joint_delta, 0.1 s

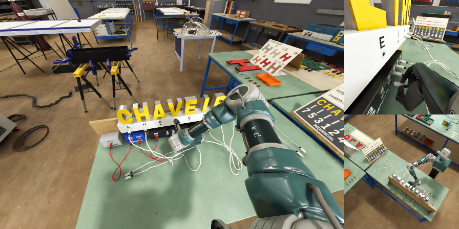R joints 89 28 -139 106 45 -93 -161, 516 -228 49, 54 -14 -83, -4 -99 14, 1, tips 18 34 106, 18 56 108, 6 44 64, -10 42 58, -21 41 52. Torso joints 764. Base. Head -11 46. Camera 133 -19 667, 68 -14 -72, -20 -98 0

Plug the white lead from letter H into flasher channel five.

R499497501494501502497499t500504499i500496498m500501500r500500500l500500500 E500500
